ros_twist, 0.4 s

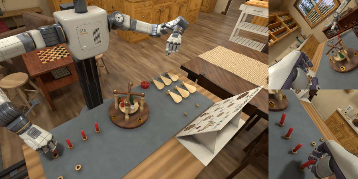R 543 -445 100, 1 -1 -100, 86 51 0, 6, tips 14 35 124, 24 57 126, 6 54 125, -10 41 59, -21 40 54. L 517 295 290, 19 -36 -91, -43 81 -41, 18, tips 17 -24 107, 17 -70 108, 7 -44 74, -10 -40 66, -21 -39 59. Base. Camera 1019 -356 746, -57 46 -68, 61 79 2

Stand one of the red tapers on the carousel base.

right_twist: {linear: {x: -0.091, y: 0.183, z: 0.062}, angular: {x: 0.03, y: 0.00, z: 0.33}}
right_gripper: {position: 0.000}
right_thumb: {thumb_x: 0.000, thumb_y: 0.000, thumb_z: 0.000}
right_index: {index_x: 0.000, index_y: 0.000, index_z: 0.000}
right_middle: {middle_x: 0.000, middle_y: 0.000, middle_z: 0.000}
right_ring: {ring_x: 0.000, ring_y: 0.000, ring_z: 0.000}
right_little: {little_x: 0.000, little_y: 0.000, little_z: 0.000}
left_twist: {linear: {x: 0.000, y: 0.000, z: 0.000}, angular: {x: 0.00, y: 0.00, z: 0.00}}
left_gripper: {position: 0.018}
left_thumb: {thumb_x: 0.000, thumb_y: 0.000, thumb_z: 0.000}
left_index: {index_x: 0.000, index_y: 0.000, index_z: 0.000}
left_middle: {middle_x: 0.000, middle_y: 0.000, middle_z: 0.000}
left_ring: {ring_x: 0.000, ring_y: 0.000, ring_z: 0.000}
left_little: {little_x: 0.000, little_y: 0.000, little_z: 0.000}
cmd_vel: {linear: {x: 0.000, y: 0.000}, angular: {z: 0.000}}
